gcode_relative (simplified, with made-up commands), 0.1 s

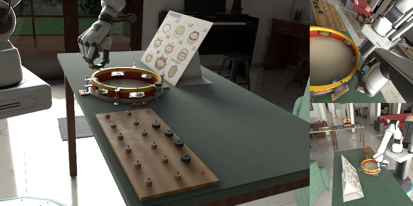R 491 153 55, 1 -1 -100, -94 -35 0, 8, tips 24 45 154, 25 85 156, 9 64 89, -15 61 80, -31 59 72. Base. Camera -146 -936 426, 61 69 -38, 76 -64 6

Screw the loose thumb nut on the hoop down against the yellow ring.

G91 G1 X0.5 Y0.5 Z-0.1 A0.4 B-0.1 C-6.0 S0.0
